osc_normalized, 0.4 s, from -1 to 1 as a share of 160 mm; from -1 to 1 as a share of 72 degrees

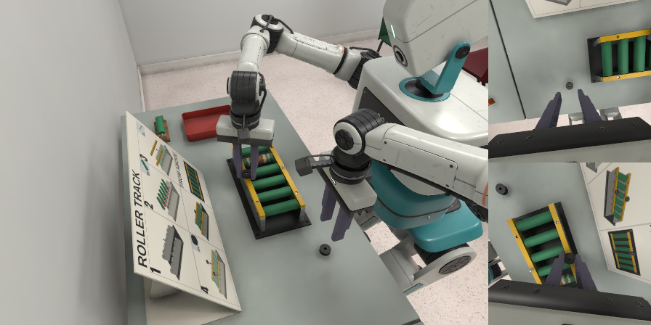R 451 -76 885, 0 0 -100, 91 -42 0, 26. L 319 149 910, 0 0 -100, 4 -100 0, 42. Base. Camera 587 497 1495, -16 -70 -70, -97 25 -3

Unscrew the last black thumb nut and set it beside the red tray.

[0.000, 0.000, 0.000, 0.000, 0.000, 0.667, 1.00, 0.000, 0.000, 0.000, 0.000, 0.000, 0.000, 0.35, 0.000, 0.000, 0.000]
